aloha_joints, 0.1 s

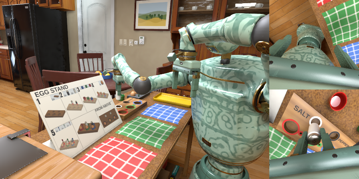R joints 96 -10 70 100 42 141 38, 468 -487 911, 0 0 -100, 0 -100 0, 31. L joints 148 16 -92 112 164 -103 125, 348 13 1063, 0 0 -100, 0 -100 0, 110. Torso joints 193. Base. Camera 788 570 1252, -37 -89 -28, -93 37 4
[2.584, 0.288, -1.599, 1.956, 2.863, -1.792, 2.184, 1.00, 1.668, -0.172, 1.220, 1.742, 0.740, 2.460, 0.671, 0.28, 0.193, 0.000, 0.000, 0.000]

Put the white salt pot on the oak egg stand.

[2.584, 0.287, -1.599, 1.956, 2.863, -1.792, 2.184, 1.00, 1.648, -0.168, 1.220, 1.742, 0.760, 2.461, 0.673, 0.24, 0.193, 0.000, 0.000, 0.000]
